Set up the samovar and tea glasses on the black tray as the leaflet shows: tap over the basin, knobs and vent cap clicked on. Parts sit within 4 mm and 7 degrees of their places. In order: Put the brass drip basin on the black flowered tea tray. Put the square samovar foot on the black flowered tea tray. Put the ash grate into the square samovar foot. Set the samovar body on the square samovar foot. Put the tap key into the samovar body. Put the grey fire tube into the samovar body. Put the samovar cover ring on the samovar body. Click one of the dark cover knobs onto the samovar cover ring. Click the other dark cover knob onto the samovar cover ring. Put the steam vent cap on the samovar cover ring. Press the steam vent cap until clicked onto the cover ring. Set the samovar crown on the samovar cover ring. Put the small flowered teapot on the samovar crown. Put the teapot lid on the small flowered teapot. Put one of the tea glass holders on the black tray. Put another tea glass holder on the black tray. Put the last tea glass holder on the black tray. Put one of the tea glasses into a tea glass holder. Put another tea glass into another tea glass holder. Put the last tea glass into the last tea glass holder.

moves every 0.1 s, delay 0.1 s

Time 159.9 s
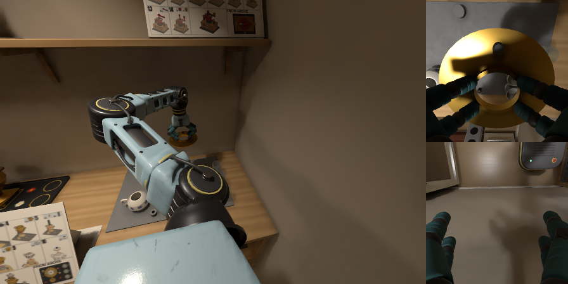C536 R595562124500600500479500598112t519434631i519566631m481566631r481434631e520516112 L462601397500600499598500522041t519529613i519471614m481471614r481529614e441539325 E578536

B494500500
B490500500
B485500500
B480500500
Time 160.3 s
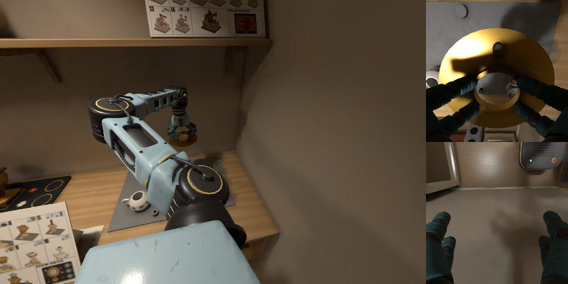C536 R595562124500600500479500598112t519434631i519566631m481566631r481434631e520516112 L462601397500600499598501522041t519529613i519471614m481471614r481529614e441539325 E578536

B475500501
B470501501
B466501500
B462500500
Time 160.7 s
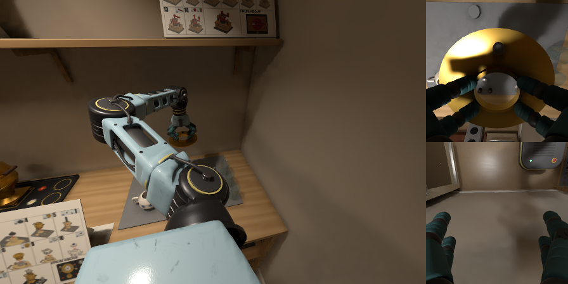C536 R595562124500600500479500598112t519434631i519566631m481566631r481434631e521516113 L462601397500600499598501522041t519529613i519471614m481471614r481529614e442539325 E578536

B459500501
B455501501
B451501501
B448500500
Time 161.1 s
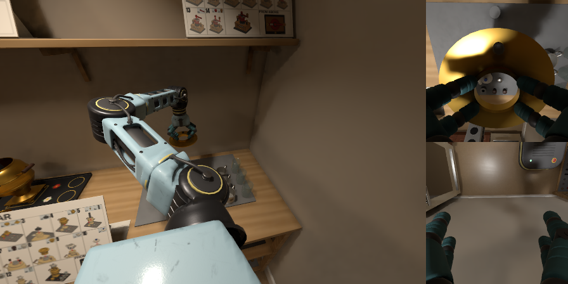C536 R595562124500600500479500598112t519434631i519566631m481566631r481434631e522516113 L462601397500600499598501522041t519529613i519471614m481471614r481529614e443539325 E578536

B445500500
B442501501
B439501501
B437501501
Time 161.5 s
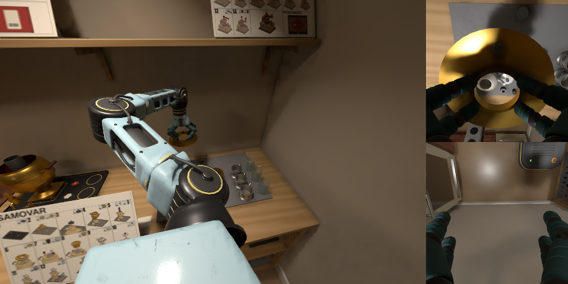C536 R595562124500600500479500598112t519434631i519566631m481566631r481434631e523516113 L462601397500600499598500522041t519529613i519471614m481471614r481529614e444539326 E578536

B435500501
B434500501
B433501501
B432501501
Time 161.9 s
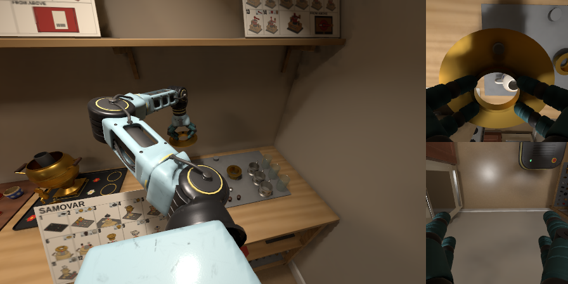C536 R595562124500600500479500598112t519434631i519566631m481566631r481434631e524516113 L462601397500600499598500522041t519529613i519471614m481471614r481529614e444539325 E578536

B431501501
B430501501
B430501501
B431500501
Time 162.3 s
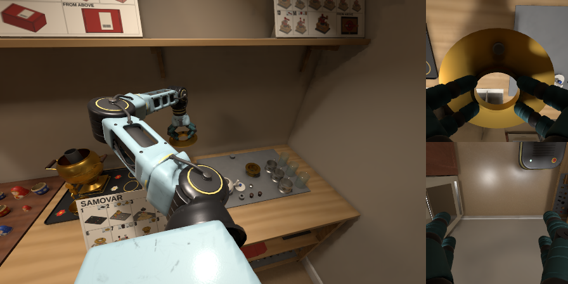C536 R595562124500600500479500598112t519434631i519566631m481566631r481434631e524516113 L462601397500600499598500522041t519529613i519471614m481471614r481529614e445539325 E578536

B432500501
B433501501
B435501501
B437501501
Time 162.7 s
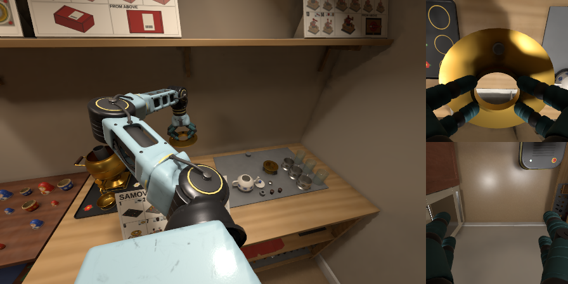C536 R595562124500600500479500598112t519434631i519566631m481566631r481434631e524516113 L463601397500600499598500522041t519529613i519471614m481471614r481529614e445539326 E578536

B438501501
B440501500
B444500500
B447500501
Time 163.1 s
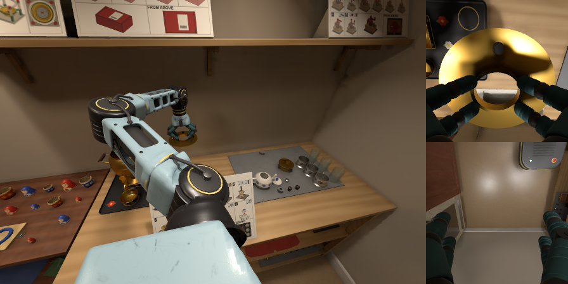C536 R595561124500600500479500598112t519434631i519566631m481566631r481434631e524516113 L463601397500600499598500522041t519529613i519471614m481471614r481529614e444539325 E578536

B449501501
B453501501
B457500501
B460500500
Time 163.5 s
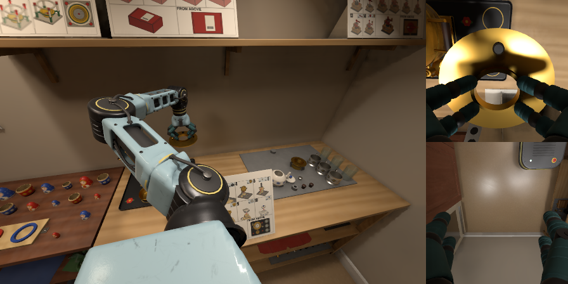C536 R595561124500600500479500598112t519434631i519566631m481566631r481434631e523516113 L463601397500600499598500522041t519529613i519471614m481471614r481529614e444539325 E578536

B464501500
B469501500
B473500501
B478500501
